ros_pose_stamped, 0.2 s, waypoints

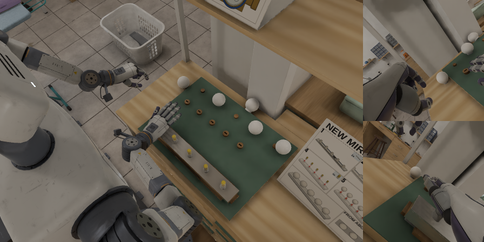R 393 192 16, 46 11 -88, 86 19 48, 30, tips 55 104 75, 27 143 97, 4 153 102, -17 145 97, -40 123 85. L 436 350 137, 46 -9 -88, -86 18 -47, 14, tips 15 -27 124, 15 -68 125, 6 -44 74, -10 -40 66, -21 -39 59. Base. Camera 135 -373 1022, 27 45 -85, 74 -67 -12
right_pose: {position: {x: 0.3931, y: 0.1919, z: 0.0156}, orientation: {x: 0.606, y: 0.756, z: 0.194, w: 0.152}}
right_gripper: {position: 0.0296}
right_thumb: {thumb_x: 0.0553, thumb_y: 0.1037, thumb_z: 0.0747}
right_index: {index_x: 0.0267, index_y: 0.1433, index_z: 0.0971}
right_middle: {middle_x: 0.0040, middle_y: 0.1532, middle_z: 0.1020}
right_ring: {ring_x: -0.0174, ring_y: 0.1449, ring_z: 0.0973}
right_little: {little_x: -0.0401, little_y: 0.1231, little_z: 0.0852}
left_pose: {position: {x: 0.4359, y: 0.3505, z: 0.1371}, orientation: {x: -0.614, y: 0.752, z: -0.188, w: 0.153}}
left_gripper: {position: 0.0135}
left_thumb: {thumb_x: 0.0153, thumb_y: -0.0271, thumb_z: 0.1244}
left_index: {index_x: 0.0154, index_y: -0.0675, index_z: 0.1252}
left_middle: {middle_x: 0.0062, middle_y: -0.0438, middle_z: 0.0736}
left_ring: {ring_x: -0.0098, ring_y: -0.0401, ring_z: 0.0656}
left_little: {little_x: -0.0214, little_y: -0.0387, little_z: 0.0595}
base: {forward: 0.0000, left: 0.0000, turn_left: 0.000}

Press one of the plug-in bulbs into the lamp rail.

right_pose: {position: {x: 0.3931, y: 0.1894, z: -0.0005}, orientation: {x: 0.606, y: 0.757, z: 0.189, w: 0.154}}
right_thumb: {thumb_x: 0.0552, thumb_y: 0.1039, thumb_z: 0.0749}
right_index: {index_x: 0.0268, index_y: 0.1425, index_z: 0.0979}
right_middle: {middle_x: 0.0039, middle_y: 0.1533, middle_z: 0.1019}
right_ring: {ring_x: -0.0172, ring_y: 0.1447, ring_z: 0.0975}
right_little: {little_x: -0.0400, little_y: 0.1242, little_z: 0.0832}
left_pose: {position: {x: 0.4377, y: 0.3513, z: 0.1356}, orientation: {x: -0.614, y: 0.752, z: -0.185, w: 0.150}}
left_gripper: {position: 0.0138}
left_thumb: {thumb_x: 0.0146, thumb_y: -0.0272, thumb_z: 0.1244}
left_index: {index_x: 0.0154, index_y: -0.0672, index_z: 0.1252}
left_middle: {middle_x: 0.0061, middle_y: -0.0442, middle_z: 0.0730}
left_ring: {ring_x: -0.0098, ring_y: -0.0408, ring_z: 0.0649}
left_little: {little_x: -0.0209, little_y: -0.0389, little_z: 0.0580}
base: {forward: 0.0000, left: 0.0010, turn_left: 0.000}
